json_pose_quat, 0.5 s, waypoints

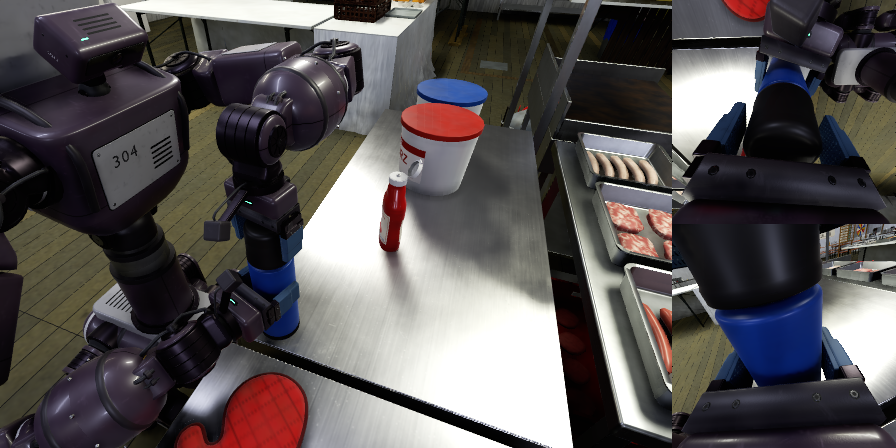R 508 -99 129, 31 95 0, 95 -31 0, 74. L 507 -99 232, 1 0 -100, -98 21 -1, 85. Camera 745 -447 606, -26 72 -65, 94 35 2
{"right": {"position": [0.508, -0.099, 0.129], "rotation": [0.415, -0.574, -0.415, -0.571], "gripper": 0.074}, "left": {"position": [0.507, -0.099, 0.232], "rotation": [0.002, -0.629, 0.778, -0.003], "gripper": 0.085}}

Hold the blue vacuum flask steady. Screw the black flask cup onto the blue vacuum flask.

{"right": {"rotation": [0.416, -0.576, -0.414, -0.569], "gripper": 0.064}, "left": {"position": [0.506, -0.099, 0.232], "rotation": [0.002, -0.627, 0.779, -0.004], "gripper": 0.033}}
